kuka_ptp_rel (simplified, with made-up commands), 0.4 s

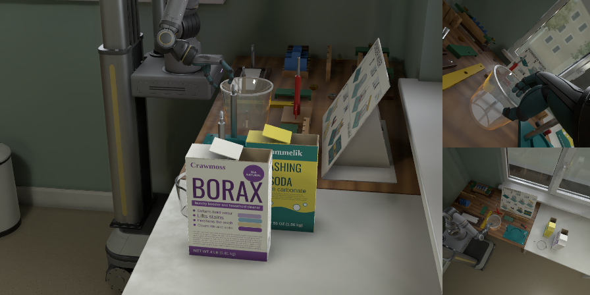R joints 31 18 -58 133 82 78 -141, 248 -278 123, 41 0 -91, 91 1 41, 36, tips 12 15 104, 18 64 105, 3 63 105. Torso joints 485. Base. Camera 589 -2226 821, -16 89 -42, 99 17 -1

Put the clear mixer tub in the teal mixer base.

PTP_REL {A1 2.06, A2 3.45, A3 1.95, A4 -0.35, A5 2.17, A6 1.40, A7 -2.42}
